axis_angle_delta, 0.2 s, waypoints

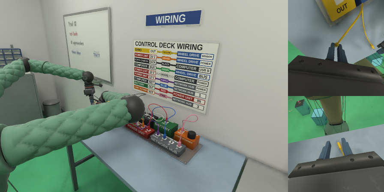R 574 149 71, -77 -14 -62, -18 98 0, 35. L 687 350 103, 4 -16 -99, -54 -84 12, 10. Base. Camera 299 -764 587, 59 73 -34, 78 -62 4

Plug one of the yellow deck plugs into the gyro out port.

right position: 0.0 0.1 -0.2; rotation: 0.27 -0.80 -0.54 0.3
left position: 0.0 -0.1 -0.1; rotation: -0.88 0.47 0.11 0.1; gripper: 0.0
base: 0.0 0.0 0.0
